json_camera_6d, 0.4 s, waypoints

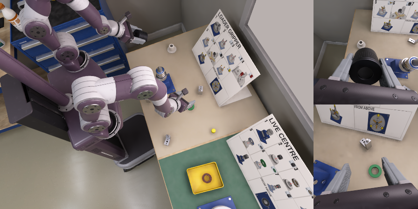R 158 -33 1056, 57 -23 79, 72 60 -34, 73. L -85 -355 1039, 71 -2 71, 29 92 -26, 58. Base. Camera 1085, -15 -37 -92
{"right": {"position": [0.158, -0.033, 1.056], "rotation": [0.390, -0.767, -0.510, 0.724, 0.598, -0.345], "gripper": 0.073}, "left": {"position": [-0.085, -0.355, 1.039], "rotation": [0.644, -0.387, -0.660, 0.288, 0.922, -0.259], "gripper": 0.058}, "base": [0.000, 0.000, 0.000]}

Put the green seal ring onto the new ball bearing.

{"right": {"position": [0.179, -0.007, 1.088], "rotation": [0.434, -0.733, -0.524, 0.659, 0.654, -0.371], "gripper": 0.073}, "left": {"position": [-0.084, -0.355, 1.039], "rotation": [0.644, -0.387, -0.660, 0.289, 0.922, -0.259], "gripper": 0.048}, "base": [0.000, 0.000, 0.000]}
